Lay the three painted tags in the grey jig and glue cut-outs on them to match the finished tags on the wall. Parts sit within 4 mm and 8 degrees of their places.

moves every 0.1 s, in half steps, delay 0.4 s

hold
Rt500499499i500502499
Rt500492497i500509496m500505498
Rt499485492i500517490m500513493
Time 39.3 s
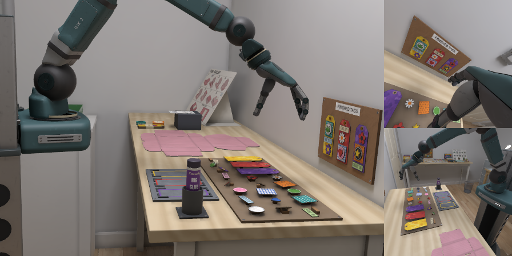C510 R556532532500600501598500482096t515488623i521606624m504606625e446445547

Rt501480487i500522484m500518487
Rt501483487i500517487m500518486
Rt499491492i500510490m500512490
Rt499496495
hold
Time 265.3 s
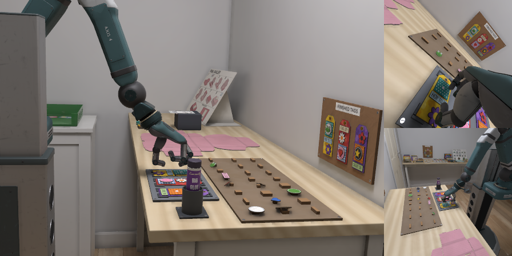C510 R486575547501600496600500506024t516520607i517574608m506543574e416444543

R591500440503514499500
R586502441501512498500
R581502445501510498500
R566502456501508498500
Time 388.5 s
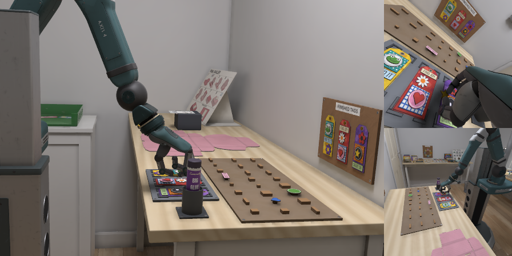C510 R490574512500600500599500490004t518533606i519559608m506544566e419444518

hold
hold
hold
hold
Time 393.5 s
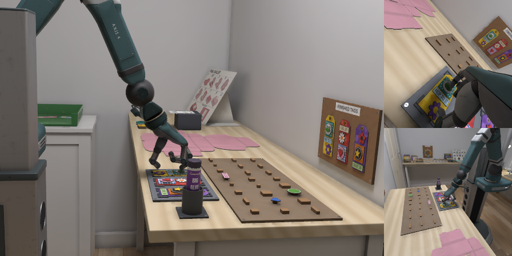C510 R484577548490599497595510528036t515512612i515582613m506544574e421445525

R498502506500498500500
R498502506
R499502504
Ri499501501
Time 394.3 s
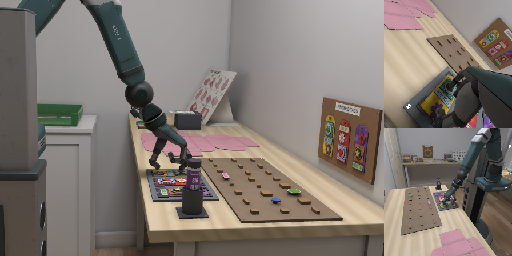C510 R484577549491600497595510529036t515512612i515582613m506544574e421445526

R504502495499502502500i500502501
hold
R501504496
hold
Ri500503501
hold
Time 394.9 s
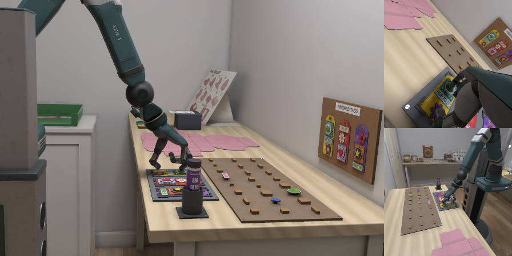C510 R485577549491600497595510528036t515512612i515581613m506544574e421445526

R501502498
R501496498
R503490499t501505494i500496494
R506484500501500498500t502512494i502488494
R515482501502502494500i502488495
R522492504503502493500t501510498i501490498
R528502506504502491500t500501499
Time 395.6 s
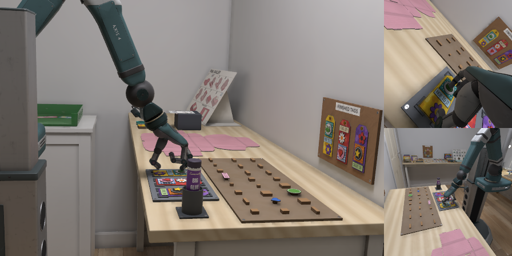C510 R485577548490599497595510528037t515512612i515583614m506544574e421445525

R528508506504502491500t500499500i500497500
R524508505504502491500t500498500
R516506504t500503500
Rt500501500i500498500
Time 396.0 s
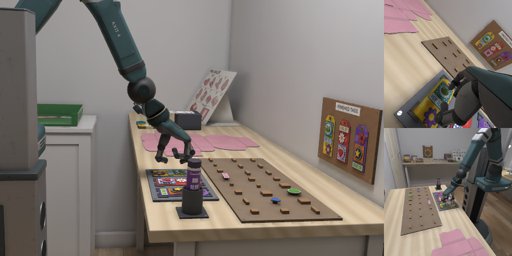C510 R488574549494600499596506528018t517523607i517570608m506544574e420445525

Rt500502499i500497499m500500498
Ri500499500m499500500
Rt501504500i500499500m500500501
R500506500498498499500t500501500i500498500m500500501
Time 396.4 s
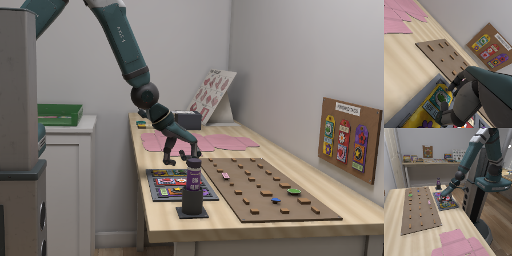C510 R493576550499600501596500527017t517524606i517568608m506544574e424447526

R500514500496496499500t501502501i500499500m500500501
R500518500t500501500i500498500m500500499
R500518500i500501500m500500501
R500514500
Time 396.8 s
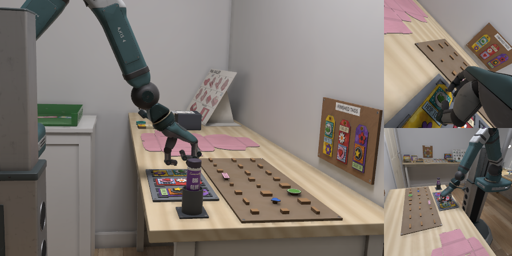C510 R493576550500600501596500527013t517526606i517566608m506543574e424447526

R500510500m500500501
hold
hold
Rt500505500i500496500
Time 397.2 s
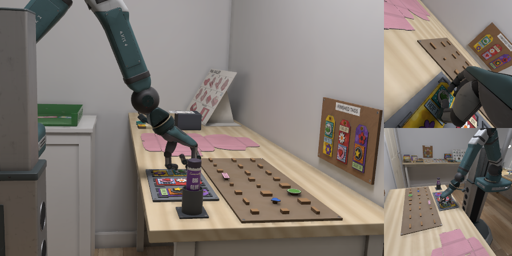C510 R493579550500600500596500528011t517528606i518564608m506543574e426449527

hold
Ri500496500
Ri500496500
hold
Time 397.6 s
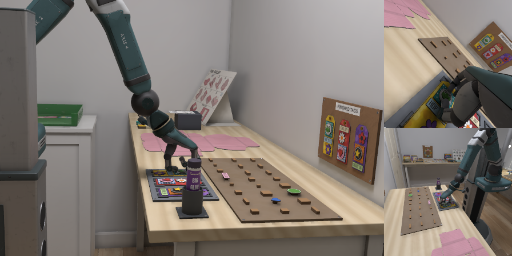C510 R493580550500600500596500528011t517528606i518565607m506543575e427450527

Rt500497500i500499500
R498502499t500500499i500498499m500500498
Rt501502499i501497499m500500497
Rm500500497
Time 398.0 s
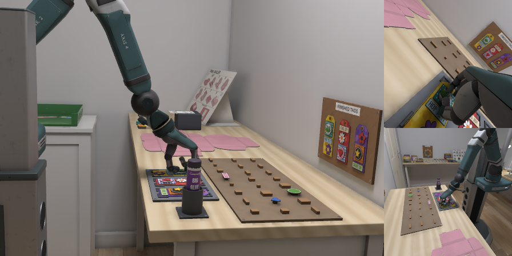C510 R493580550500600500596500528004t517533606i518561608m506543574e427450527

Rm500500497
Rt500502500i500498500m500500497
Rt500502500i500498500m500500497
Rm500500497
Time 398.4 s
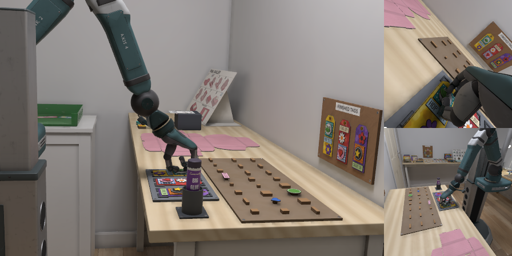C510 R493581550500600500596500528003t518533606i519559607m506543572e427450527

Rt500502500
Rt499500501i499502501m500501504
R500496500t500500501i499503502m500502505
R500488500i499503502m500501504
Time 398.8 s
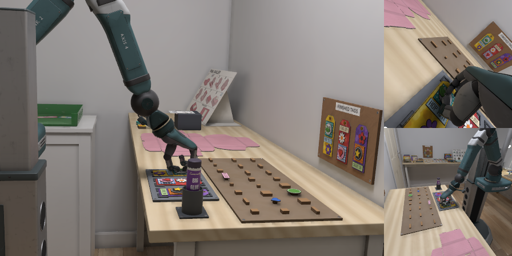C510 R493581550500600500596500528000t518535606i519557607m506543569e427450527

R502488501m500500502
R500494500i500500499
Ri500499499m500500502
Rm500500502
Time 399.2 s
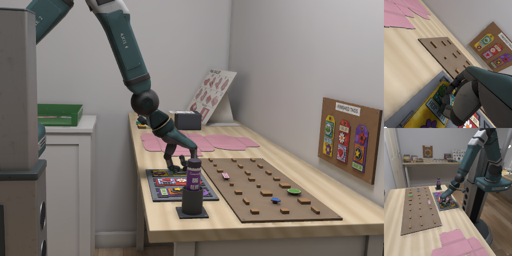C510 R493580550500600500596500528001t518536606i518558608m506545571e427449527

R500498500500500500500t499489500i499510500
R500494500t498480504i497521504
R500490500t495479506i497522505
R500488500t497486504i498514504
R497490501t498493502
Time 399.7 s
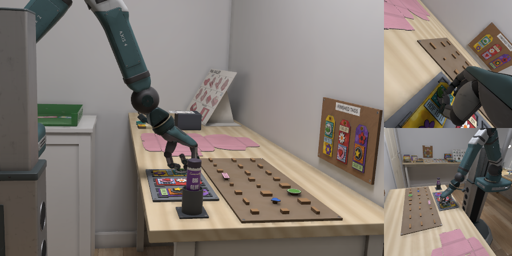C510 R493579550500600500596500528001t518535607i518559608m506544574e426448527

R489494502499498504500
R482496504496498509500
R480494503498498510500t501500500
R482494504498498510500t501500500
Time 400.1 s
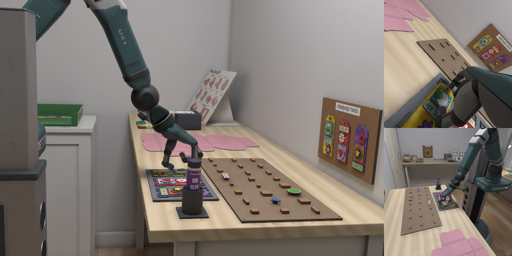C510 R493577550500600500596500528033t514514612i515581613m506544574e424447526

R482496504496498509500
R482494504496498509500
R482494504499498508500
R483496504498500506500
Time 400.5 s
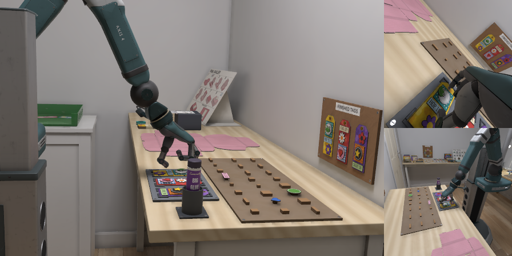C510 R490576551495600498595505530036t514512612i515582613m506544574e422446526

R490502503499500504500
R497506501
R502506501
R502504501
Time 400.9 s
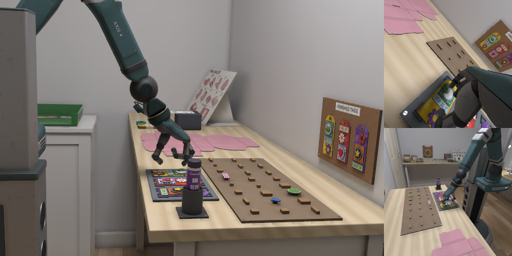C510 R485574551489599496594512531036t515512612i515582613m506544574e420444526

R500502500500500500500
hold
hold
R500506500
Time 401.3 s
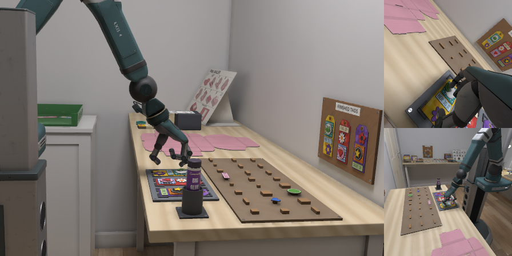C510 R484575551487599496594514531036t515512612i515582613m506544574e420445526

R500510500
R500510500
R499506502
R499504508500498500500
R497506514500496500500
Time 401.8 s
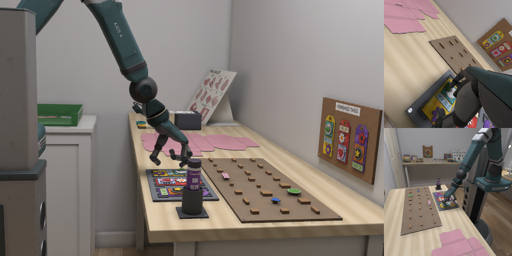C510 R484576551487599496594514531036t515512612i515582613m506544574e420445526

R497508518499494502500
R497508518i500501501
R497508520500496500500
R497504520500494500500
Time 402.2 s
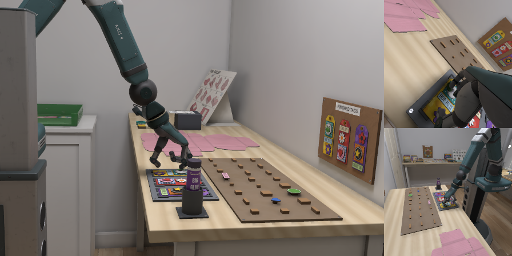C510 R484577552487599496594513531036t515512612i515582613m506544574e421446527

R495502519
R497502520500496500500
R497506520500496500500
R497508518500496500500
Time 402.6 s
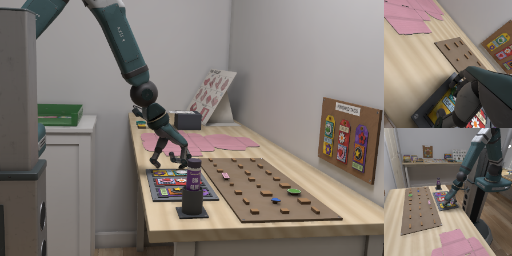C510 R484579556487599495593514535037t515512612i515582613m506544574e422447529

R496508518500496500500
R495508519500496500500
R499504521500494500500
R497502520
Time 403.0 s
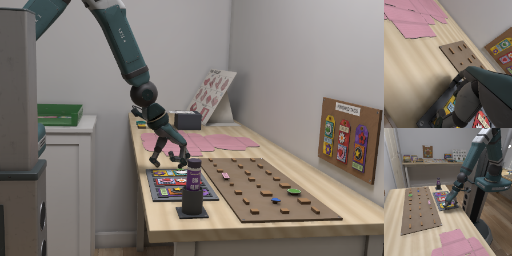C510 R483579560487599495592514538036t515512612i515582613m506544574e423447531

R497502520500496500500
R497502520500496500500
R497502520499496502500
R497500518499496502500
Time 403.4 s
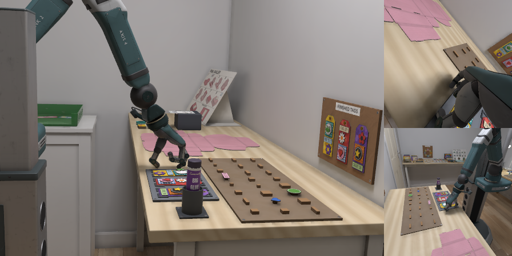C510 R482580564488599494590513541036t515512612i515582613m506544574e423448533

R498502512
R498502506500498500500
hold
hold
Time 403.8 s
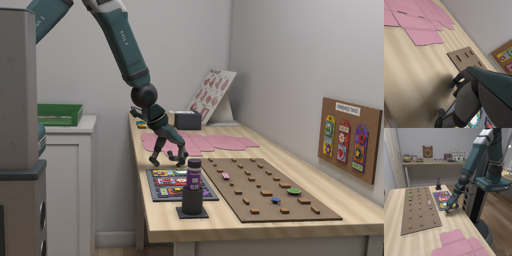C510 R482580568488599494589514544036t515512612i515582613m506544574e423449535

R498494499i501501500
R498484499t501505494i501496494
R503476493500502500500
R504474482500504500500i500495496
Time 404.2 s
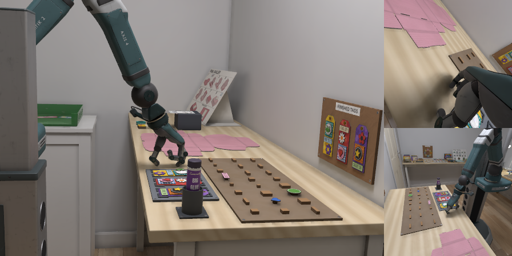C510 R482580569488599494588514545036t515512612i515582613m506544574e423449535

R509482460500510500500t501504498i501496499
R514494441501514498500t500502500i500498500m500499499
R517500432501518498500t500502500i500498500m500499500
R516504429500518500500t500501500i500498500
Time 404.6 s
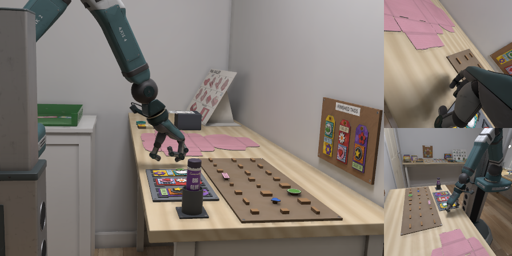C510 R482577568488599494589514544030t516516607i516578608m506544574e421447534

R514502441500514500500t500503499i500497499m500500497
R510502457501510498500t501500500i500500499m499500500
R507500477i500501500m500500501
R504500491
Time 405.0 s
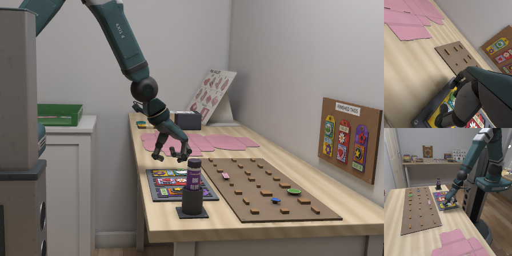C510 R485575556488599496593513534025t516519606i516575608m506543574e420445529

hold
hold
R507500505500496496500t500503500i500497500
R513500511499492491500t499502500i500498500m500500499
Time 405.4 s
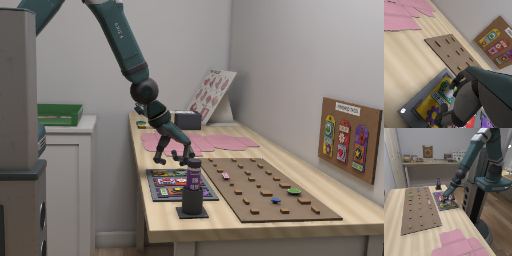C510 R486576549488599497595512528024t517520606i516574607m506543574e421445526

R519500518499488487500t500503500i500497500m499500500
R522502521499486485500t500501500m500500499
R518510520499490487500i500499500m500500501
R511516515499492491500i500498500m500500499
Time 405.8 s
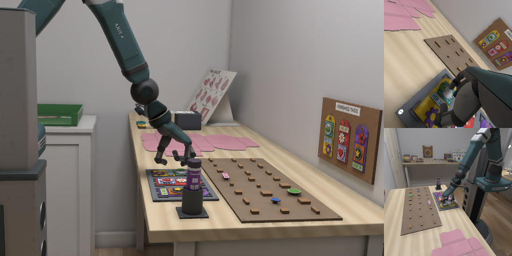C510 R488576549491600496595510530023t517520606i517573607m506543574e421445526

R505518508i500500501m500500501
R501514503i500501500
R500512500i500501500
R500508500
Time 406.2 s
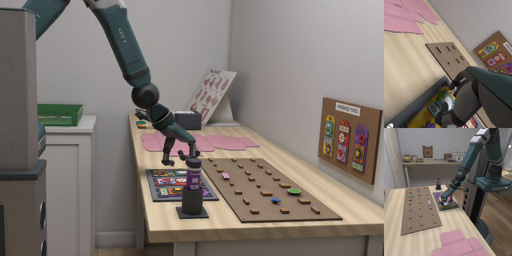C510 R492577553501600495593501538020t517522606i517571607m506543574e424447527

R500504500
hold
hold
Rt501505500i501495500
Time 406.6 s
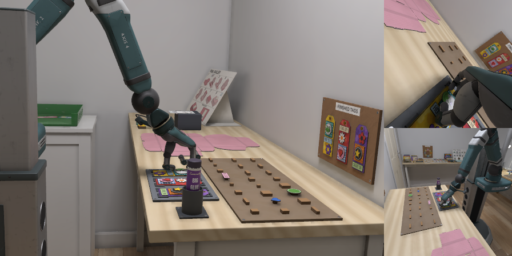C510 R492580554502600494592501539020t517522606i517571608m506543575e427449529

hold
Ri500495500
Rt500502500i500495500
hold
Rt500502500
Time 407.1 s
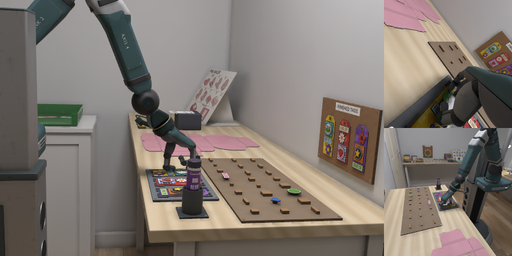C510 R492581554502600495592500539017t517524606i517569608m506543575e427450529

Rt500503500
Rt500499500
Rt500500499i500497499m500500498
Rt500501499m500500497
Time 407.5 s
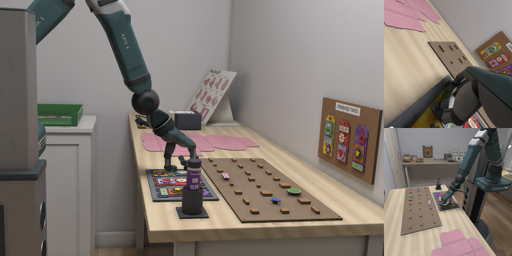C510 R492581554502600495592500539011t517527606i518564608m506543575e427450529

Rt500502499i500496499m500500497
Rt500503499m500500497
Rm500500497
Ri501496498m500500497
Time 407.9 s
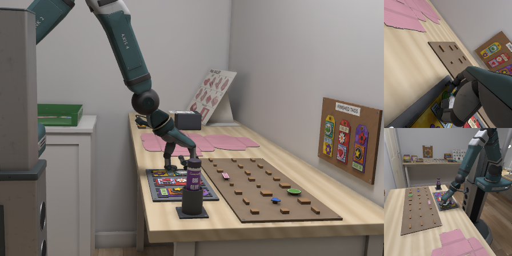C510 R492581554502600495592500539011t517527606i518563608m506543574e427450529

Rm500500497
hold
Rt500501499i500497499m500501499
hold
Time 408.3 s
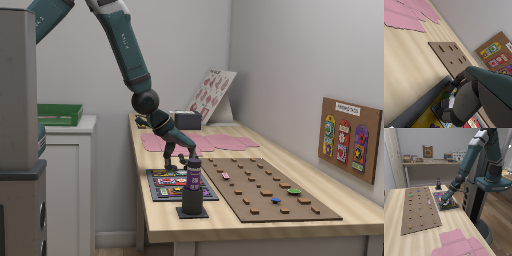C510 R492580554502600495592500539010t517528607i518563608m506543570e427450529

hold
hold
hold
hold
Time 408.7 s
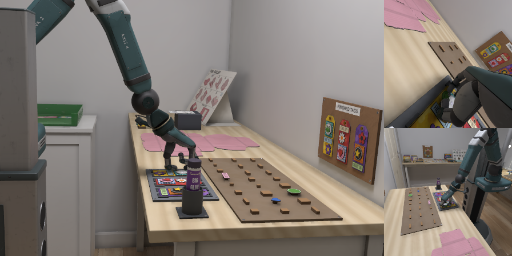C510 R492580554502600495592500539010t517529607i518563608m506544567e427450529

R500498500
R500494500
R500488500
R500486500
R500490500
hold
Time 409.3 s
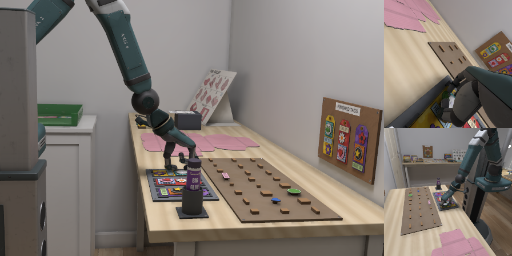C510 R492580554502600495592500539010t517529607i518563609m506544567e427450529

hold
hold
R488500515500496500500
R475500533500490500500
